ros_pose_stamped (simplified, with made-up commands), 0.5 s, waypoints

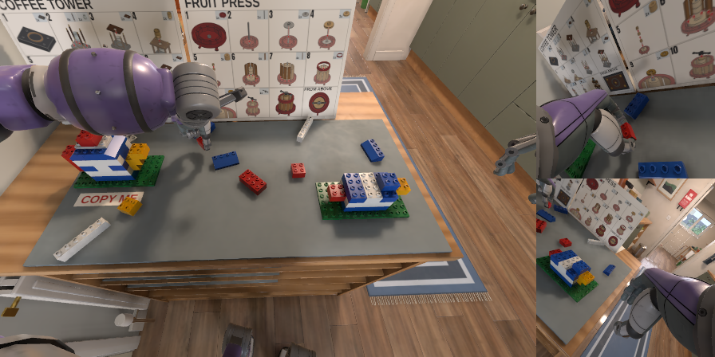R 444 -324 161, 0 0 -100, 88 48 0, 40, tips 15 19 124, 23 74 125, 6 75 125, -10 40 66. L 489 287 47, 0 1 -100, -56 -83 -1, 14, tips 15 -27 124, 15 -68 125, 6 -43 69, -10 -40 61. Base. Head 15 55. Camera 159 19 434, 55 15 -82, 26 -96 0
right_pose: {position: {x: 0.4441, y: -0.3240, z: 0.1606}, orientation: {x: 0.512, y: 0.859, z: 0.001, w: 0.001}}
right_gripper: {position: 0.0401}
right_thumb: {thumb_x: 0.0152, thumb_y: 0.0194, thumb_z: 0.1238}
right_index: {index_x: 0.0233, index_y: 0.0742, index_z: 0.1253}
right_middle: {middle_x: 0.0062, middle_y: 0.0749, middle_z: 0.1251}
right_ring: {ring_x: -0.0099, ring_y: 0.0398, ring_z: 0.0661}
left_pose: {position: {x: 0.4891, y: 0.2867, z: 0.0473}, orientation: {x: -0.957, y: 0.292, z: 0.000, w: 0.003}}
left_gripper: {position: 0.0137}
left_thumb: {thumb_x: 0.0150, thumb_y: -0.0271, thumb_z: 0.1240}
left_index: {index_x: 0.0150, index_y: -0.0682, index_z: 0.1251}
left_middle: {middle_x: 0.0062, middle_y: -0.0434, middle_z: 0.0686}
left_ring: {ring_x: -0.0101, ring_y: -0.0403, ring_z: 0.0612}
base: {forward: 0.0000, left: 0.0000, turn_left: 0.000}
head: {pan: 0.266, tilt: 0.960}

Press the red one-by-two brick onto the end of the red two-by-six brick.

right_pose: {position: {x: 0.4442, y: -0.3242, z: 0.1604}, orientation: {x: 0.512, y: 0.859, z: 0.001, w: 0.001}}
right_gripper: {position: 0.0404}
right_thumb: {thumb_x: 0.0153, thumb_y: 0.0197, thumb_z: 0.1240}
right_index: {index_x: 0.0233, index_y: 0.0744, index_z: 0.1253}
right_middle: {middle_x: 0.0062, middle_y: 0.0751, middle_z: 0.1251}
right_ring: {ring_x: -0.0099, ring_y: 0.0396, ring_z: 0.0661}
left_pose: {position: {x: 0.4667, y: 0.1686, z: 0.0817}, orientation: {x: -0.916, y: 0.402, z: 0.000, w: 0.002}}
left_gripper: {position: 0.0006}
left_thumb: {thumb_x: 0.0163, thumb_y: -0.0436, thumb_z: 0.1198}
left_index: {index_x: 0.0172, index_y: -0.0512, index_z: 0.1207}
left_middle: {middle_x: 0.0062, middle_y: -0.0434, middle_z: 0.0633}
left_ring: {ring_x: -0.0100, ring_y: -0.0413, ring_z: 0.0576}
base: {forward: 0.0001, left: -0.0001, turn_left: 0.000}
